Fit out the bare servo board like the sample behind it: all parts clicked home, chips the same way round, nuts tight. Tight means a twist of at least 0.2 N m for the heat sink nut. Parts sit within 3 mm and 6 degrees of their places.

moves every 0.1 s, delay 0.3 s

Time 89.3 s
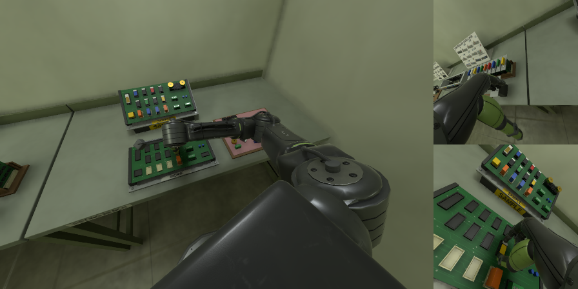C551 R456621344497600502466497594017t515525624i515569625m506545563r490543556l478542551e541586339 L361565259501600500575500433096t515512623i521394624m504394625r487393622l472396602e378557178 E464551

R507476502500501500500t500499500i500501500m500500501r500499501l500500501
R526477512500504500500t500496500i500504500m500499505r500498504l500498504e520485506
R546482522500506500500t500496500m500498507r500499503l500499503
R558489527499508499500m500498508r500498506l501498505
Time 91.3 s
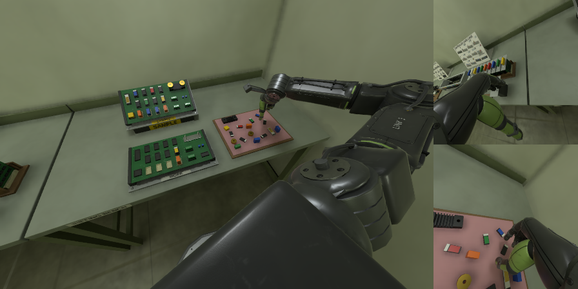C551 R559613393499600499525501597026t515519624i515575625m506543574r490541566l479539560e604547314 L360565259501600500575500433096t515512623i521394624m504394625r487393622l472396602e377557178 E464551

hold
R500499499500501500500
hold
hold
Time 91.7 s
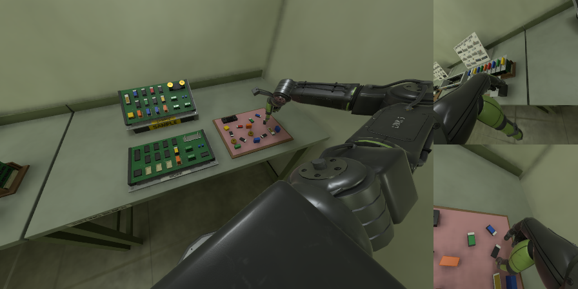C551 R564619396499600499526501597026t515519624i515575625m506543574r490541566l479539560e604548315 L360565259500600500575500433096t515512623i521394624m504394625r487393622l472396602e377557178 E464551

hold
hold
R498499499
hold
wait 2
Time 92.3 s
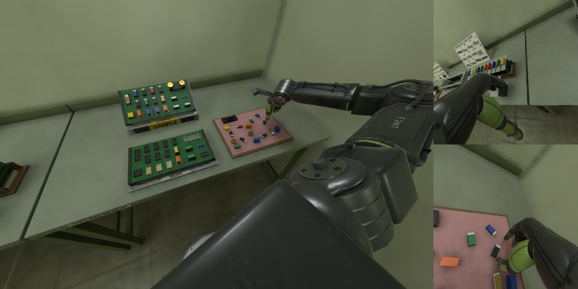C551 R564619396499600499527501596026t515519624i515575625m506543574r490541566l479539560e604548315 L360565259500600500575500433096t515512623i521394624m504394625r487393622l472396602e377557178 E464551

R500507499501501499500
R500515498501502499500t500501500i500499500
R500518499t500505499i500495499m500500499r500500499l500500499
R500516500t500504500i500495500m500500501r500499500l501500500
